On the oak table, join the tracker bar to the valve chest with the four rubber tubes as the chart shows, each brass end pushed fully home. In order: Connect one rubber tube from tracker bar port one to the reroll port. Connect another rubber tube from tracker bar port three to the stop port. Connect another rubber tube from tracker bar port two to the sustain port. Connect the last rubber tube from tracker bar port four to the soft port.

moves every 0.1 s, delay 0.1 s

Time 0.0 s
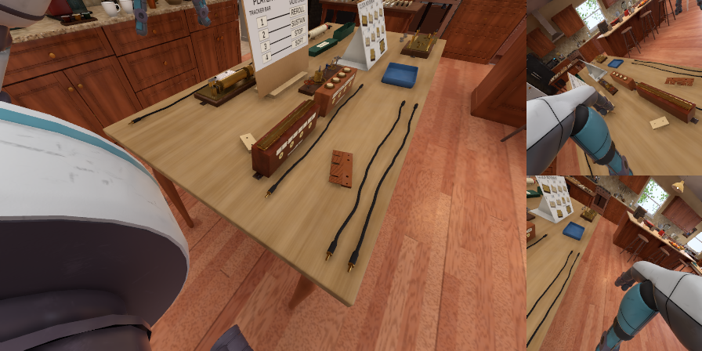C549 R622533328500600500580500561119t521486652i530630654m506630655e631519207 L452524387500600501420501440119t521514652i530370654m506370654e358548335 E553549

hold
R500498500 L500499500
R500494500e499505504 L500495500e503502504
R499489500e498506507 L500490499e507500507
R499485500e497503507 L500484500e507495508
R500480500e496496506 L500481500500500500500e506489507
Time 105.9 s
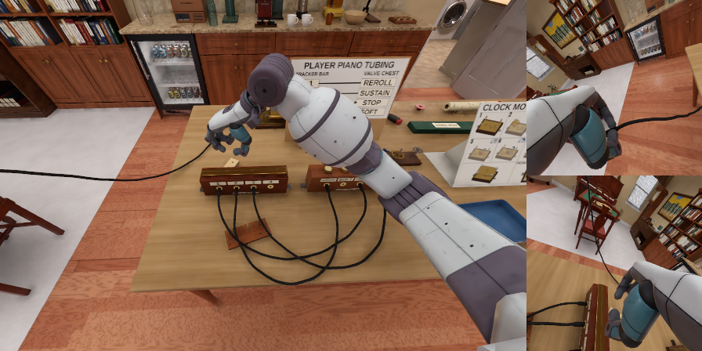C550 R475601359500600500406500535011t524536633i526581635m509554592e592602316 L352568307500600500563500423000t524456633i527432636m509444579e339584201 E492550

R491504522500501500500
R486507535501502500500
R482509547501502500500
R480509553501503500500
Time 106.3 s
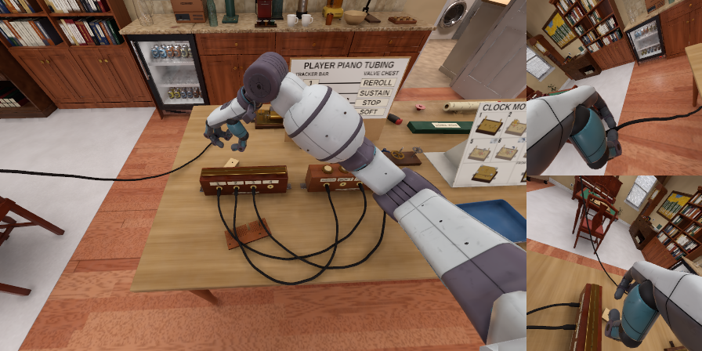C550 R471603369500600500407500537011t524536633i526581635m509554592e585600320 L352568307500600500563500423000t524456633i527432636m509444579e339584201 E492550

R479508555501503500500
R478506555502503500500
R478506556502503500500
R478505556502503500500
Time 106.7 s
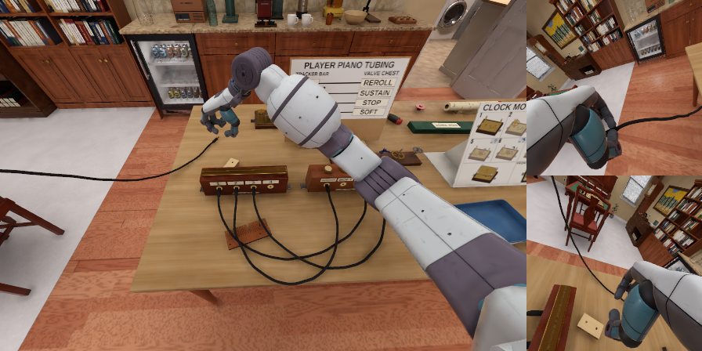C550 R464606389501600500408501540011t524536633i526581635m509554592e575596325 L352568307500600500563500423000t524456633i527432636m509444579e339584201 E492550

R479505556502503500500
R479505556503503500500 Lt503483493
R479507555503503500500
R479509553
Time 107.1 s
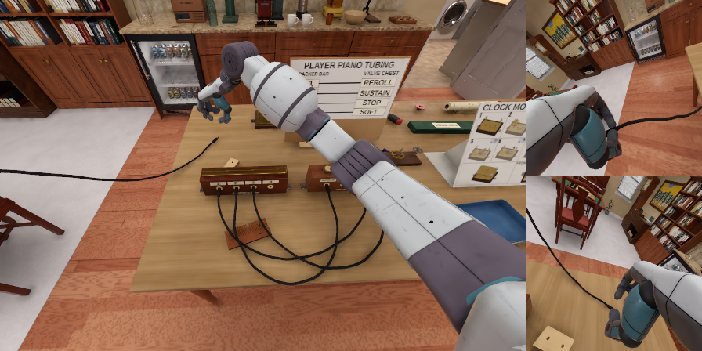C550 R455608412501600500410501543011t524536633i526581635m509554592e559588331 L352568307500600500563500423000t524456633i527432636m509444579e339584201 E492550

R481513548502503500500
R484517540
R490516527503502500500
R494511515
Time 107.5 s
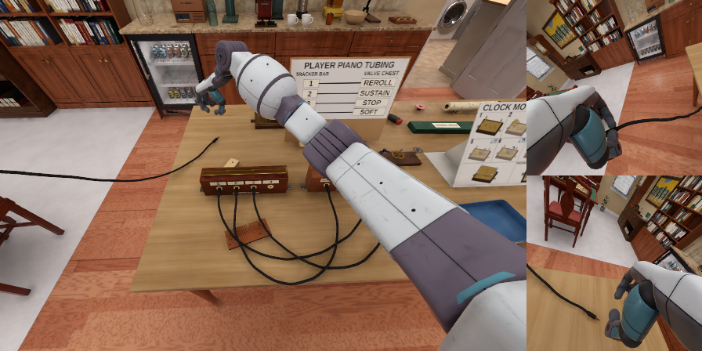C550 R447614433502600501411501546011t524536633i526581635m509554592e537575335 L352568307500600500563500423000t524456633i527432636m509444579e339584201 E492550

R498506507
hold
hold
hold
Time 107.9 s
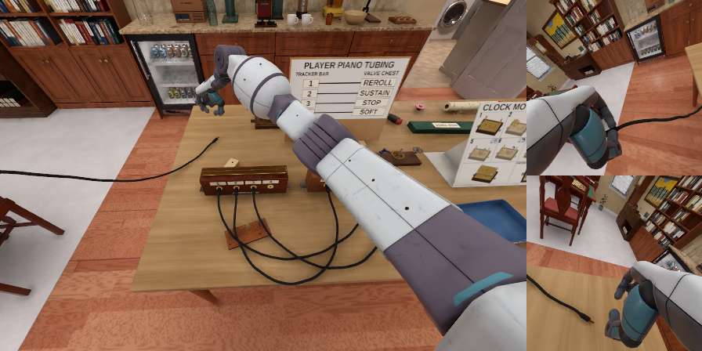C550 R446616436502600503412500547011t524536633i526581635m509554592e536575335 L352568307500600500563500423000t524456633i527432636m509444579e339584201 E492550

R500500500
hold
hold
hold
Li505521483
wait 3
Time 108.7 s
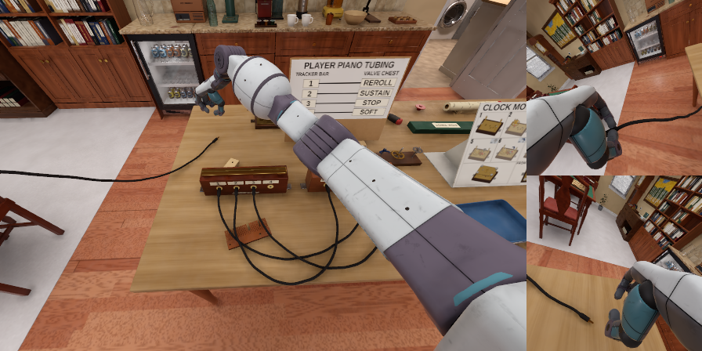C550 R446616436502600503412500547011t524536633i526581635m509554592e536575335 L352568307500600500563500423000t524456633i528432636m509444579e339584201 E492550

hold
hold
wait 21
Lt502483494i505522482
hold
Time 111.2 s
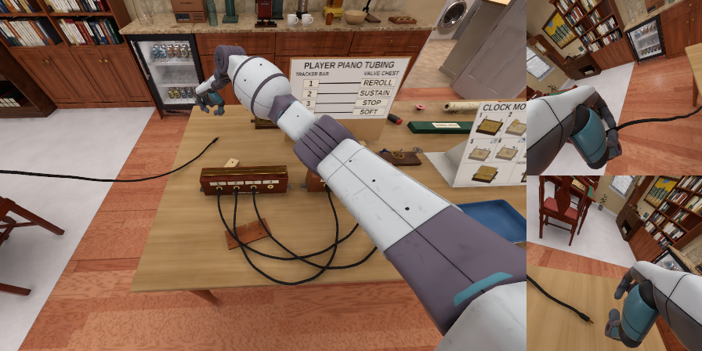C550 R446616436502600503412500547011t524536633i526581635m509554592e536575335 L352568307500600500563500423000t524456633i528432636m509444579e339584201 E492550

hold
hold
hold
hold
hold
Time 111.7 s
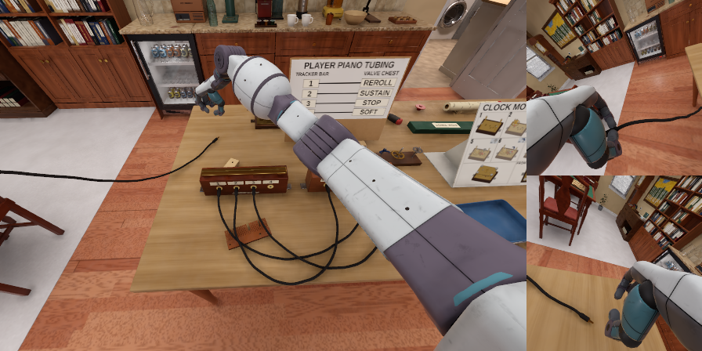C550 R446616436502600503412500547011t524536633i526581635m509554592e536575335 L352568307500600500563500423000t524456634i528432636m509444579e339584201 E492550

R499504499500501500500
R499510497
R497523493500502500500
R496534490500503500500e506520493
R495544488500503500500e505524491
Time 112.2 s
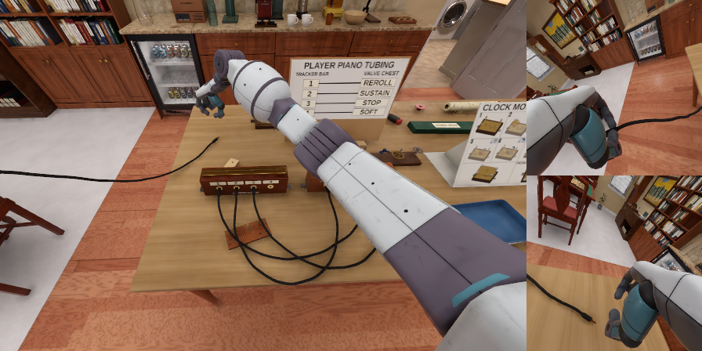C550 R445621435502600503412500548011t524536633i526581635m509554592e537578334 L352568307500600500563500423000t524456634i528432636m509444579e339584201 E492550

R495545488500503500500e504525490
R496543490500503500500e501523490
R497538492
R498529495
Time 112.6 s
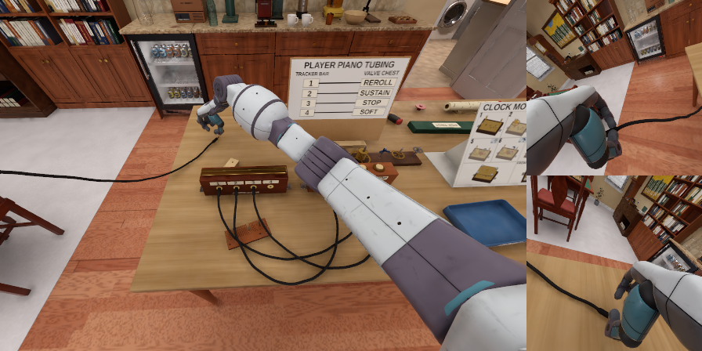C550 R443638430502600503415500552011t524536633i526581635m509554592e538588330 L352568307500600500563500422000t524456634i528432636m509444579e339584201 E492550

R499522498
R500514500
R500510500
R500506500
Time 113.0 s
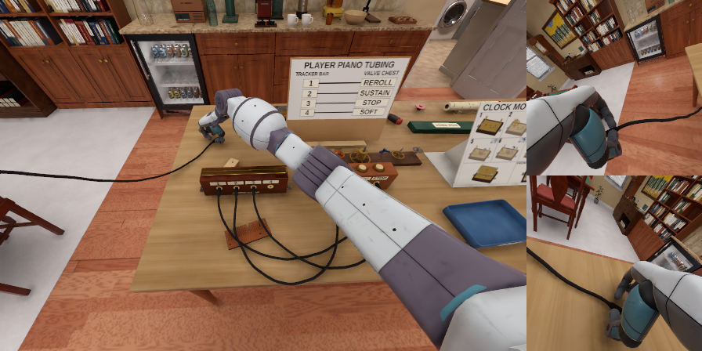C550 R443648429502600503415500552011t524536633i526581635m509554592e536591328 L352568307500600500563500423000t524456634i528432636m509444579e339584201 E492550

R500503500
Ri499500501
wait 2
Rt500504500i500498501
Rt500505500i501496501
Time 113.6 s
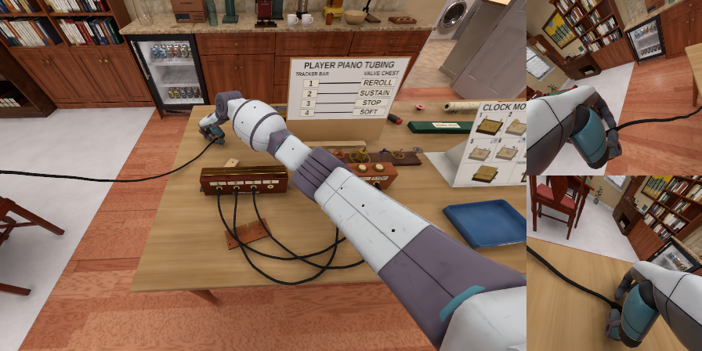C550 R443649429502600503415500552011t524536633i526580635m509554592e536592328 L352568307500600500563500423000t524456634i528432636m509444579e339584201 E492550

R501502500
Rt500503500i501495501
R501501500i500496501
Rt500502500i500495501
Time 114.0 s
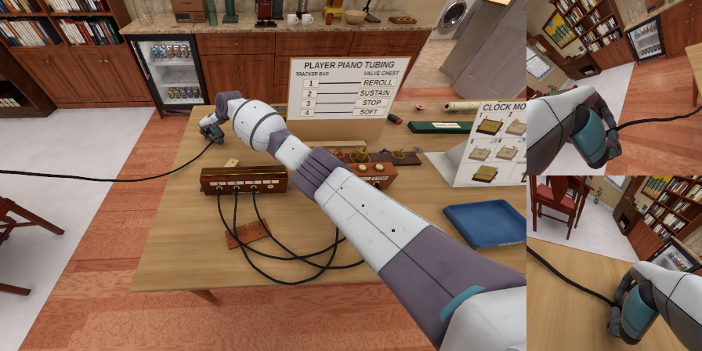C550 R443649429502600503415500552004t524540633i527576635m509554592e536592328 L352568307500600500563500423000t524456634i528432636m509444579e339584201 E492550

Rt500503500i500495500
Rt500504500i501495500
Rt500500499i500499500
Rt500502498i500498499m500500499
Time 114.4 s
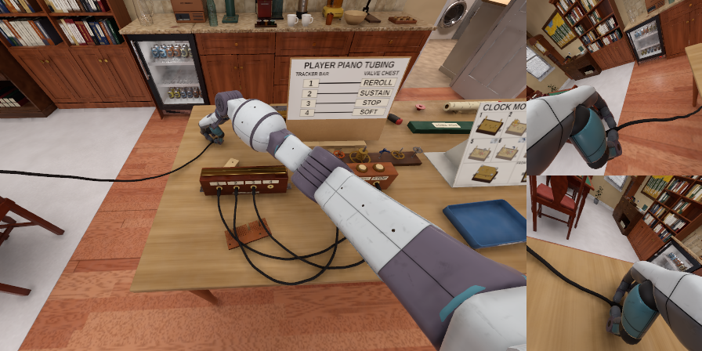C550 R443649429502600503415500552000t524543634i527570635m509554592e536592328 L352568307500600500563500423000t524456634i528432636m509444579e339584201 E492550

Rt500504497i500496497m500500496
R501501500t501506497i501495497
Rm500500496
Rt501506498i501495498m500500496
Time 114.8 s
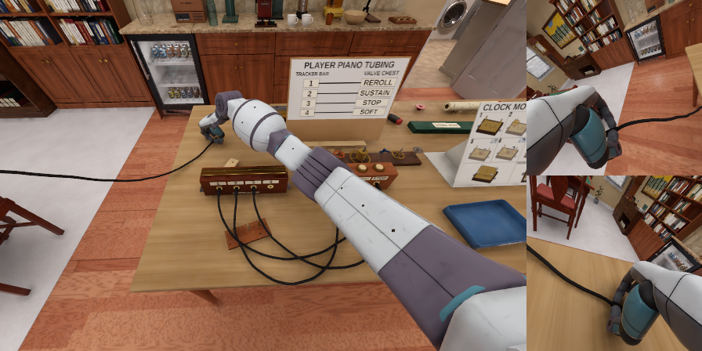C550 R443649429502600503415500552000t524543632i527570634m509554589e536592328 L352568307500600500563500423000t524456634i528432636m509444579e339584201 E492550

Rm500500496
Rm500500496
Rm500500496
hold
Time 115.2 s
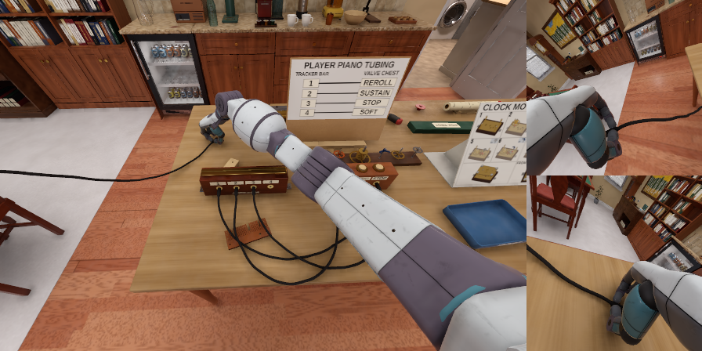C550 R443649429502600503415500552000t525544632i527570635m509554584e536592328 L352568307500600500563500423000t524456634i528432636m509444579e339584201 E492550

Rm500500496
Rt501510496i502490496m500501498
R500499500t502516492i503484491
R500496500t502519490i503482489
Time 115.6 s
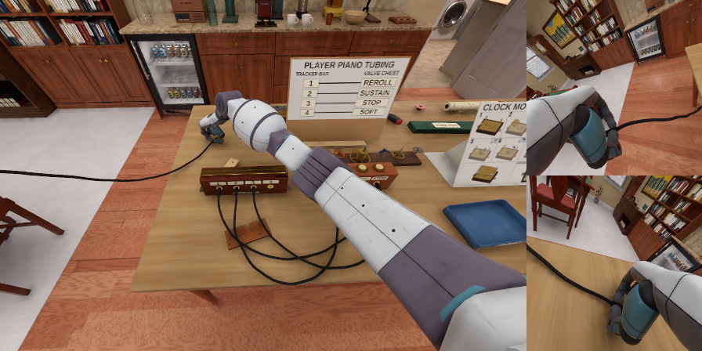C550 R443649429502600503415500552000t524544632i528570635m509555580e536592328 L352568307500600500563500423000t524456634i528432636m509444579e339584201 E492550

R500491500t503519490i503481488m500501499
R500490500 Le502504502
Le504510507
Le506515511
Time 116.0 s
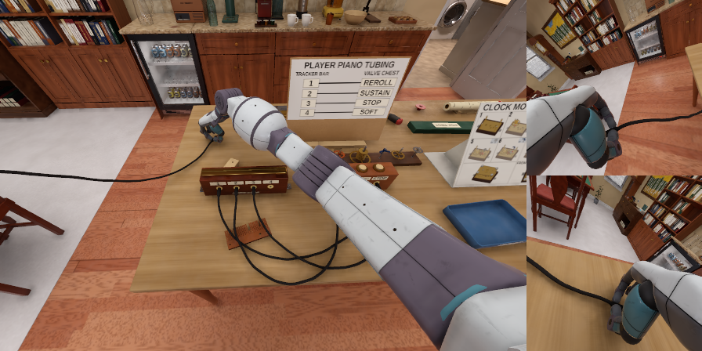C550 R443647429502600503415500552000t524545632i528569635m509556579e537591328 L352568307500600500563500423000t524456634i528432636m509444579e339585201 E492550

Le507517513
R500499500 Le506514513
R501491499 L501500500500501500500
R503482497500501500500 L502498499500502500500e498497497
